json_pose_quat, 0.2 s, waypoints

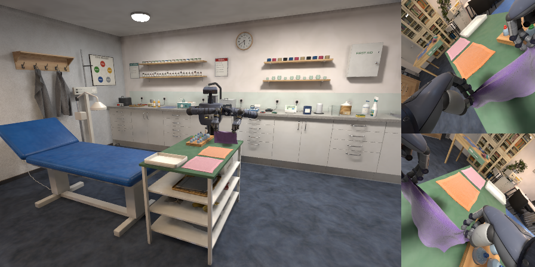R 507 162 132, 2 0 -100, 100 -4 2, 0, tips 14 45 122, 26 54 125, 1 53 124, -10 43 56, -22 42 51. L 545 359 132, 2 -1 -100, -94 34 -2, 3, tips 18 -42 122, 24 -60 125, 6 -60 125, -10 -42 56, -22 -42 51. Base. Camera 2617 545 625, -94 -25 -24, -25 97 -1
{"right": {"position": [0.507, 0.162, 0.132], "rotation": [0.007, 0.722, 0.692, 0.006], "gripper": 0.000, "thumb": [0.014, 0.045, 0.122], "index": [0.026, 0.054, 0.125], "middle": [0.001, 0.053, 0.124], "ring": [-0.010, 0.043, 0.056], "little": [-0.022, 0.042, 0.051]}, "left": {"position": [0.545, 0.359, 0.132], "rotation": [0.005, -0.574, 0.819, -0.007], "gripper": 0.003, "thumb": [0.018, -0.042, 0.122], "index": [0.024, -0.060, 0.125], "middle": [0.006, -0.060, 0.125], "ring": [-0.010, -0.042, 0.056], "little": [-0.022, -0.042, 0.051]}, "base": [0.000, 0.000, 0.000]}

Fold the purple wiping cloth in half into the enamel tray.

{"right": {"position": [0.508, 0.161, 0.150], "rotation": [0.008, 0.722, 0.692, 0.006], "thumb": [0.019, 0.071, 0.107], "index": [0.020, 0.039, 0.118], "middle": [0.005, 0.039, 0.116]}, "left": {"position": [0.545, 0.359, 0.151], "rotation": [0.005, -0.574, 0.818, -0.007], "gripper": 0.000, "thumb": [0.020, -0.068, 0.109], "index": [0.021, -0.044, 0.118], "middle": [0.005, -0.045, 0.117], "ring": [-0.011, -0.043, 0.056], "little": [-0.021, -0.042, 0.051]}}
